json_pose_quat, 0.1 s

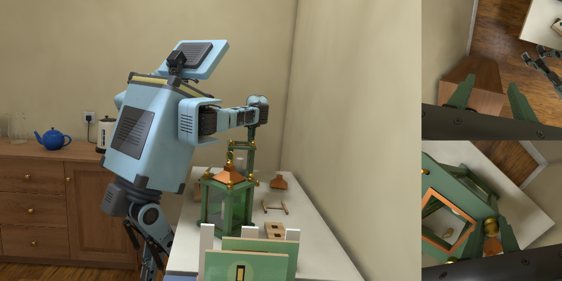R 615 -57 218, 0 0 -100, 99 14 0, 24. L 468 401 390, 0 0 -100, -70 -72 0, 55. Base. Camera -795 -1133 622, 69 69 -24, 71 -70 5
{"right": {"position": [0.615, -0.057, 0.218], "rotation": [0.001, 0.658, 0.753, 0.001], "gripper": 0.024}, "left": {"position": [0.468, 0.401, 0.390], "rotation": [0.000, 0.927, -0.376, -0.001], "gripper": 0.055}, "base": [0.000, 0.000, 0.000]}

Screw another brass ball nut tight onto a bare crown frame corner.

{"right": {"rotation": [0.001, 0.823, 0.568, 0.001], "gripper": 0.020}}
